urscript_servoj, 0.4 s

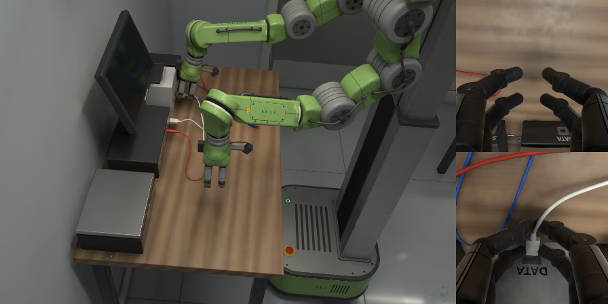R joints -12 6 42 42 25 -93 -53, 592 -97 38, 21 0 -98, -6 100 -1, 0, tips 19 -4 146, 18 9 146, -18 14 147, -18 -15 146. L joints 19 -17 58 65 50 -134 -59, 452 328 112, 0 0 -100, -1 100 0, 22, tips 18 19 147, 18 -19 146, -18 -19 146, -18 19 146. Torso joints 793. Base. Camera 419 1145 1086, 0 -69 -73, -100 -7 6
servoj([-0.2155, 0.0973, 0.7329, 0.7290, 0.4371, -1.6195, -0.9289]) # right
rq_move(255) # right
set_thumb([0.019, -0.004, 0.146]) # right
set_index([0.018, 0.009, 0.146]) # right
set_middle([-0.018, 0.014, 0.147]) # right
set_ring([-0.018, -0.015, 0.146]) # right
servoj([0.3371, -0.2971, 1.0153, 1.1306, 0.8645, -2.3387, -1.0326]) # left
rq_move(211) # left
set_thumb([0.018, 0.019, 0.147]) # left
set_index([0.018, -0.019, 0.146]) # left
set_middle([-0.018, -0.019, 0.146]) # left
set_ring([-0.018, 0.019, 0.146]) # left
set_torso([0.793])
set_base([0.000, 0.000, 0.0000])

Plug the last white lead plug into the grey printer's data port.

servoj([-0.2033, 0.1947, 0.6915, 0.6528, 0.4637, -1.6434, -0.9589]) # right
set_thumb([0.019, 0.020, 0.130]) # right
set_index([0.018, -0.026, 0.124]) # right
set_middle([-0.018, -0.021, 0.125]) # right
set_ring([-0.018, 0.020, 0.125]) # right
servoj([0.3362, -0.2916, 1.0124, 1.1259, 0.8633, -2.3375, -1.0326]) # left
set_ring([-0.018, 0.018, 0.146]) # left
set_base([0.000, 0.000, -0.0001])
